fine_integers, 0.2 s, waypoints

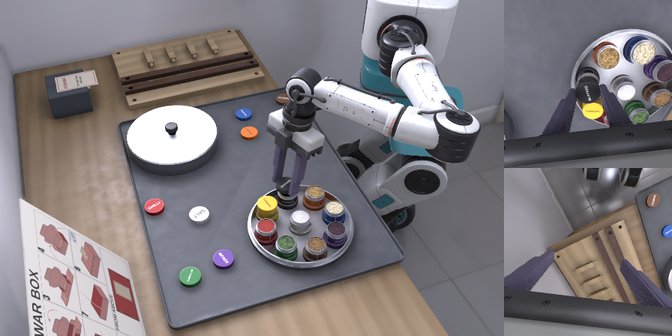R 514 -107 253, 0 0 -100, 0 100 0, 128. L 256 500 75, 9 12 -99, -82 58 0, 46. Base. Camera 100 1378 983, 19 -69 -69, -97 -25 -1
51396,-10689,25292,-4,31413,12,12800,25647,49986,7469,-13801,26691,984,4588,0,0,0

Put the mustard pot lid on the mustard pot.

51415,-10652,25278,-4,31410,11,12800,25310,49692,7269,-13899,26802,959,3606,-8,2,-1
